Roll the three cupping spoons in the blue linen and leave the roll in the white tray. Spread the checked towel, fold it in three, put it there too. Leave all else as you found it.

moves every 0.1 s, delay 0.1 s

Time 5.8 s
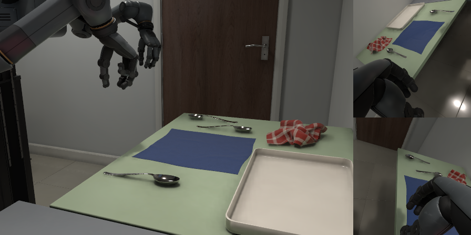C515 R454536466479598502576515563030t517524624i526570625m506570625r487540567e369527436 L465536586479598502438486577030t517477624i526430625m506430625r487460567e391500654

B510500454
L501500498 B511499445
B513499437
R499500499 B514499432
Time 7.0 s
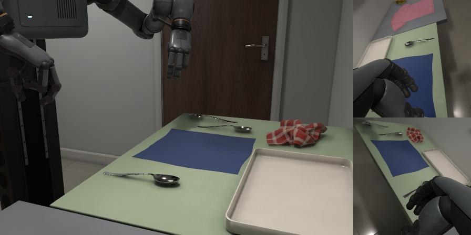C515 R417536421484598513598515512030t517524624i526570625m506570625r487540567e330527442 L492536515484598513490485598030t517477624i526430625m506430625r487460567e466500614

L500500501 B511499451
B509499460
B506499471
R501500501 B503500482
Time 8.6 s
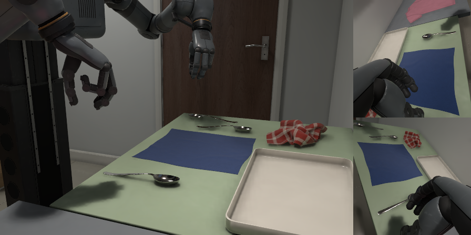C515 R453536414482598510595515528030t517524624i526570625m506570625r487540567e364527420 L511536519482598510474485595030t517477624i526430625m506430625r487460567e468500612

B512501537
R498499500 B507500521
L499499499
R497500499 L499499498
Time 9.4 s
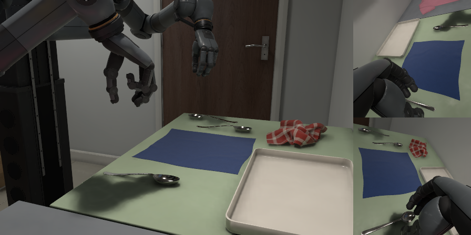C515 R469536419481598508591515539030t517524624i526570625m506570625r487540567e379527414 L514536530481598508463485592030t517477624i526430625m506430625r487460567e461500618

hold
hold
B502500500
B510500500
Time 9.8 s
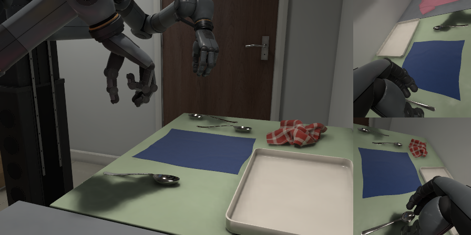C515 R469536419481598508591515539030t517524624i526570625m506570625r487540567e379527414 L514536530481598508463485592030t517477624i526430625m506430625r487460567e461500618

B517500500
B516500501
B508500502
hold
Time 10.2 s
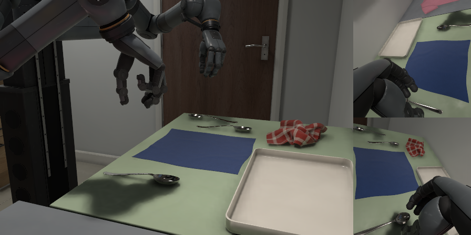C515 R476537416480598508591515539030t517524624i526570625m506570625r487540567e385527412 L522537527480598508463485592030t517477624i526430625m506430625r487460567e467500615

hold
hold
hold
hold
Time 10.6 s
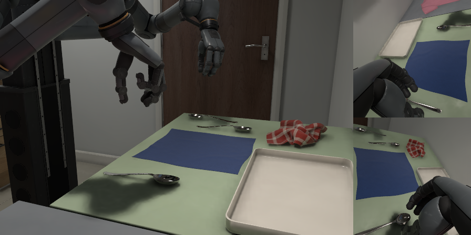C515 R474536417481598507591515539030t517524624i526570625m506570625r487540567e385527412 L519536528481598508463486592030t517477624i526430625m506430625r487460567e466500616

hold
hold
hold
hold
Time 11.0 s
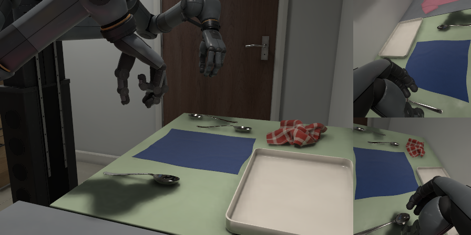C515 R475536417481598508591515539030t517524624i526570625m506570625r487540567e385527412 L520536528481598508463485592030t517477624i526430625m506430625r487460567e466500615

R501504500502497500500t500502500 L501504502499503497500t500498500
R501508501505494500500t501507498i500497499m500497499r500500499 L501508505499506494500t501493498i500503499m500503499r500500499
R501511502507491501500t500503500i500498500m500498500r500500501 L501512509498508491500t500497500i500502500m500502500r500499500
R500514502509489501500t501506499i500497500m500497500r500500499 L500515512497511488500t501494499i500503500m500503500r500500499
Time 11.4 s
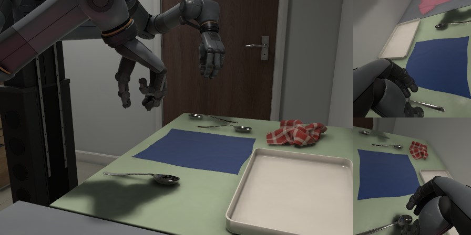C515 R475539417480597511588513545025t517527623i525569624m506569624r487540566e385527412 L521539529487599507468489594025t517473623i526431624m506431624r487460566e464500616

R501517502510487501500t501512497i500495499m500495498r500500497 L500517513497512486500t501488497i500505499m500505498r500500497
R502518502510487501500t500499500i500499500m500499500r500500499e506497493 L501517512497512486500t500501500i500501500m500501500r500501500
R502518502510487501500r500500501e504493488 L502517512497512486500r500500501
R501517501510487501500t499492502e507495491 L502518513498512486500t499508502
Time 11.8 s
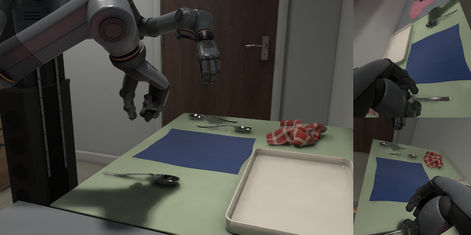C515 R475547419475594522576505565019t517531623i525566624m506566624r487540565e388526410 L522547535511599502486500599019t517469623i525434624m506434624r487460566e450501619

R501517502511487501500e511499495 L501518513498512487500
R501517503510487501500e512497492 L501518513497513487500
R501518503510486501500e512492488 L501518513497513486500
R502518502510486500500e514490486 L502518513497512486500
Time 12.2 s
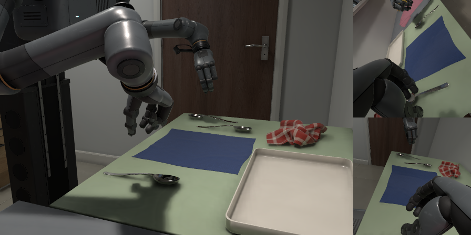C515 R475554420469590530563496578024t517527624i525567624m506567624r487540567e392525407 L523554540528596494504505600023t517473624i525433624m506434624r487460566e444501620

R502518502510487500500e516491487 L502518513497512486500
R502517503510487501500e519492489 L502518513498512486500
R501517502510487501500e522492491 L502518514498512486500
R501516502509488501500e522493493 L502517513498512487500
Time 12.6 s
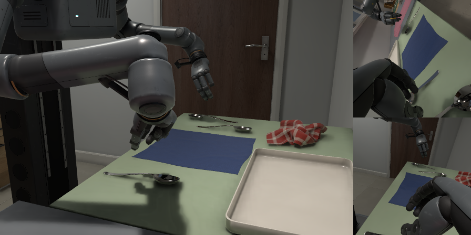C515 R476562421460584538543481588024t517527624i525567624m506567624r487540567e402520401 L525563546548586482525506597023t517473624i525433624m506434624r487460566e435501619

R501513502507491501500e518495495 L501514510498510490500
R501508501505494501500e513496496 L501510507499507493500
R500504500
R500501500 L500501501500501499500
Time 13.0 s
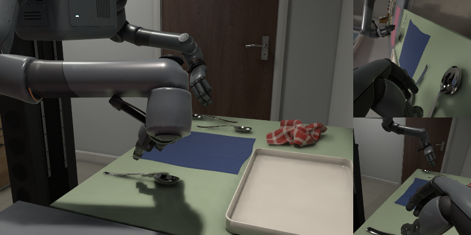C515 R476566422455580540535474590024t517527624i525567624m506567624r487540567e408518399 L525567549554580474536505593023t517473624i525433624m506434624r487460566e433503618

R500500500500500500500
hold
R500502500 L500501500
R501510500 L500509499500501500500
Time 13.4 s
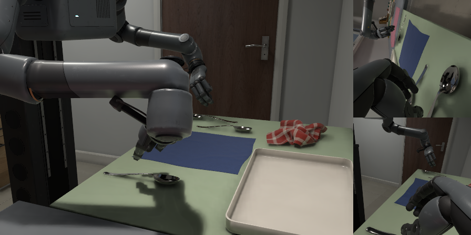C515 R476567422455580540535474590024t517527624i525567624m506567624r487540567e408519399 L525567549555580474536505593023t517473624i525433624m506434624r487460566e433503618

R502518499 L501518499
R503524498500501500500 L501525498500501500500
R503527498 L501527498500501500500
R501522498 L500522499500501500500
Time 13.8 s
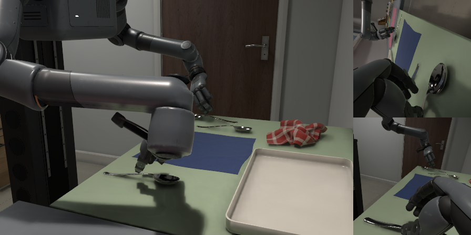C515 R477576421456580541536474590024t517527624i525567624m506567624r487540567e412520401 L526577548554580473538505592023t517473624i525433624m506434624r487460566e435508615

R500515499 L500514500
R500507500 L499507500
hold
hold
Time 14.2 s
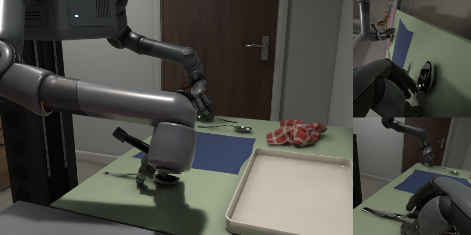C515 R477580421456580540536474590022t518528623i525567624m506567624r487540567e414521402 L526580548554579472539506592023t517473624i525434624m506434624r487460566e436509614

Rt498498500 Li500498501
Rt498501500i500498500m500498500 Lt500497500i500500501m500502500
Rt498503500i500496500m500496500 Lt500495500i500503500m500504500
R499502501m500496500 Lt500495500i500504500m500504500
Rt499503500i500496500m500496500 Lt500495500i500505500m500504500
Rt499502500i500496500m500496500 Lt500496500m500504500
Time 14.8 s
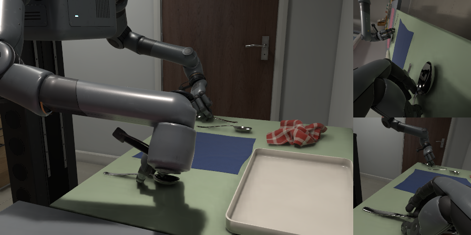C515 R477580421456580540536474590015t518531623i525563624m506563624r487540567e413521402 L525580548554579472539506592016t517469624i525436625m506437624r487460566e436509614

Rt499502500i500496500m500496500 Lt500496500i500505500m500504500
Ri500495500m500495500 Lt500496500i499506500m500505500
Rt499502501i500495500m500495500 Lt500496500i499507499m500505500
Rt499502501i500495500m500495500 Lt500495500i499508499m500505500
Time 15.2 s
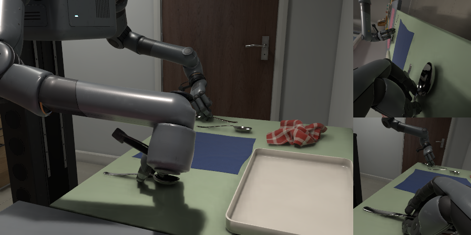C515 R477580421456580541536474590009t518534623i525558625m506559625r487540567e413521402 L525580548554579472539506592008t517464624i525438626m506442624r487460566e436509614

Rt499503500i500495500m500495500 Lt500495500i499508499m500505500
Rt499505500i500495500m500494500 Lt500495500i499507499m500504500
Rt500502500i500499500m500496500 Lt500498499i500503499m500501499
Rt501506498i500497498m500496498r500500499 Lt501492497i500505498m500503498r500500498
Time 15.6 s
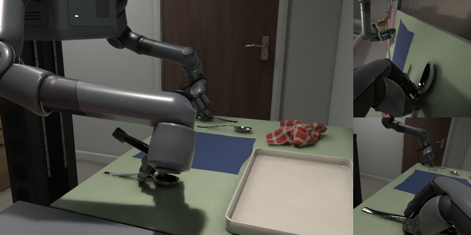C515 R477580421456580541535474590003t517536624i524554625m506556626r487540567e414521402 L525580548554579472539506592000t517461624i524443626m506446625r487460566e436509614

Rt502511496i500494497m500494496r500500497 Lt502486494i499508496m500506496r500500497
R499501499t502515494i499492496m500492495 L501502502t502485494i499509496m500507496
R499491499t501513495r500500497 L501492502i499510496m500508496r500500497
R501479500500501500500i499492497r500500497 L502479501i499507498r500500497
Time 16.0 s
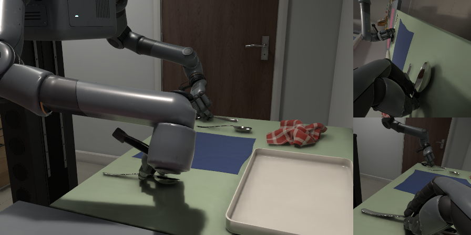C515 R477580421456580541536474590000t517540622i524553624m506553624r487540564e413521402 L525580548554580473538506592000t517457622i524445624m506447624r487460564e436509614

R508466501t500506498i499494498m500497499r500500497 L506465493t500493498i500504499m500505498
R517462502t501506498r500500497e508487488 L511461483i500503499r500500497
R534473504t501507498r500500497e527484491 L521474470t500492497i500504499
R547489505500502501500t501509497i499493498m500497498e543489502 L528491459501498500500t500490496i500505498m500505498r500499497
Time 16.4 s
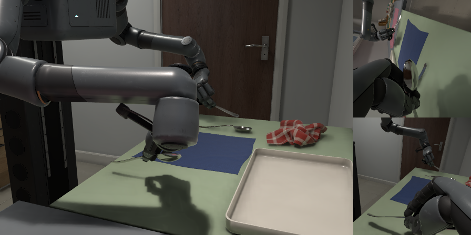C515 R482566421457580541536474590000t517540622i524553624m506552624r487540560e417516398 L529566543554580473538505592000t518457623i524446624m506448623r487459560e442506616

R546498503502507502500t502511496i499493497m500496497r500501497 L524500454502492501500t500488495i500506498
R537500499504513503500i499492497 L513501453503486500500r500499498e515526479
R521499494504516504500t502512496m500496498 L500498457503483499500m500506497r500499498e496535470
R507499492504517504500r500501499 L492496463503482498500e483539462
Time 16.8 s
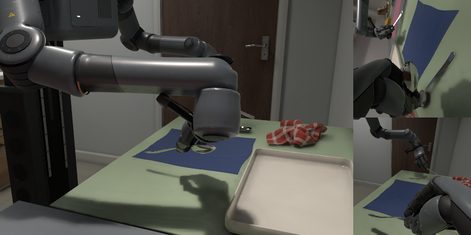C515 R501564422459577550549472583000t517540622i524552624m506552623r487541557e429514401 L538566524557581484525502597000t517457622i524446624m506448624r487458558e449517607

R501500491504518504500m500497499 L489498469504481498500r500499499
R499500490504518504500 L489500471504481499500
R499500490505517504500 L490500473504481499500
R498500491505517504500e476510502 L489500473504481499500
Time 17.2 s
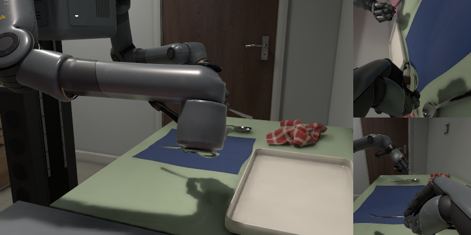C515 R502564418469571564571472565000t517541622i524553624m506552623r487542557e421517400 L533565511559580505497496600000t517457622i524446624m506448623r486457556e439532587

R497500491505517504500 L489500474504481499500
R496500491505517504500i499491496m500496498r500501500 L489500474505481500500e489513455
R497499491504517504500 L490500473505482500500e503508468
R498500492504518505500 L491500473505482499500e513506476
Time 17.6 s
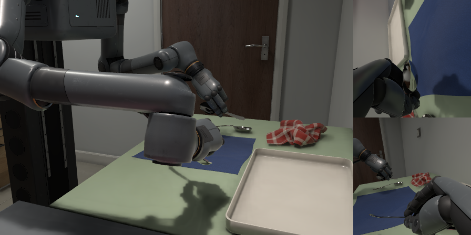C515 R501564415481565574585472545000t517541622i524553624m506552623r486542557e413520401 L529565502556579525472490595000t517457622i524446624m506448623r486457556e434538571

R498500492505517505500 L491500474504481499500e519505478
R497500492505517504500 L490500474504481499500e523504477
R497499492504517504500 L490500474504482500500e527503474
R497499492504517504500 L490500474504482500500e529501472
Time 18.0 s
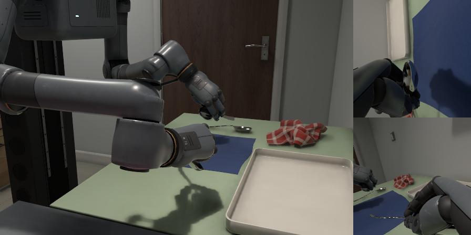C515 R501563411500558582596477516000t517540623i524552624m506552623r486543557e399522403 L524565489546576547443484581000t517457622i524446624m506448623r486457556e445540557

R497499492505517504500 L491500474504482500500e530498469
R497500492505517505500 L491500474504482500500t499489495e529495466
R497500493505517505500 L491500474504482500500e528492464
R497499493505517504500 L491501474504481500500e526489462
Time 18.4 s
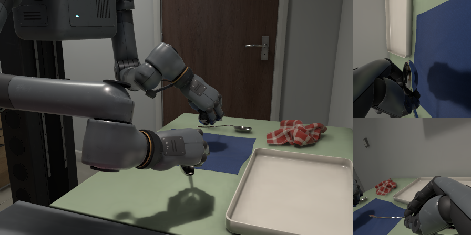C515 R500563408515553583598483493000t517540623i524552624m506552623r486543557e391522404 L520565480533572561426480564000t517457622i524446624m506448623r486457556e454539547

R497499493504517504500 L492504478503483500500e519488465
R498500494504516504500 L495504487502490500500e509492479
R498500497502510502500
R499499500
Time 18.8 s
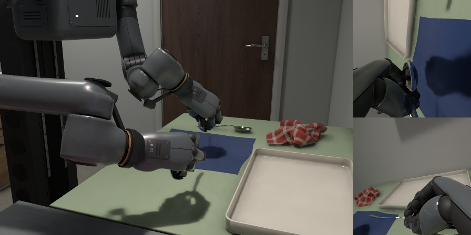C515 R500562405535549580593491465000t517540623i524552624m506552623r486543557e380522408 L516566471518568571413478543000t517457622i524447624m506449623r486457556e462535532

R500499501500500500500
R501500500m500497499
L500500499
hold
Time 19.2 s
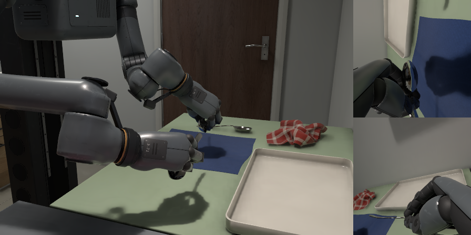C515 R500562405535549580593491464000t517540623i524552624m506552624r486543557e380522408 L516566471518569570413478544000t517457622i524447624m506449623r486457556e462535533

Le516497505
Le532493510
Le538490510
Le538487508
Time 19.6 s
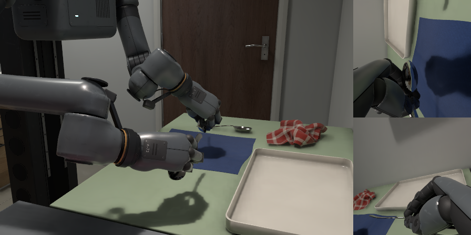C515 R500562405535549580593491464000t517540623i524552624m506552624r486543557e380522408 L516566471518569570413479544000t517457622i524447624m506449623r486457556e473532536

L500500500e537483506
Le535480504
L499499500e533478502
Le532476500
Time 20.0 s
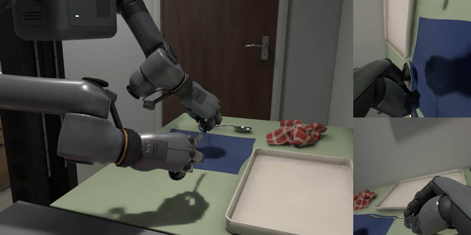C515 R500562405535549580593491464000t517540623i524552624m506552624r486543557e380522408 L516566471519568570413479544000t517457622i524447624m506449623r486457556e489524537

Le531473498
L500500500e529471496
Le527469494
Le525467491
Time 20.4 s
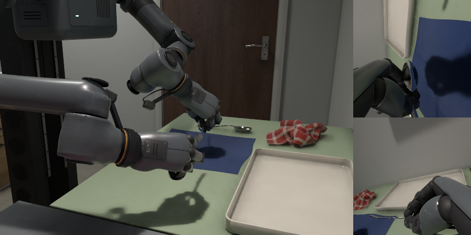C515 R500562405535549580593491464000t517540623i524552624m506552624r486543557e380522408 L516566471519569570413479544000t517457622i524447624m506449623r486457556e499515536

L500500500500500501500e523465489
Lt498489496e520463487
Le516461484
L499499500e513459482
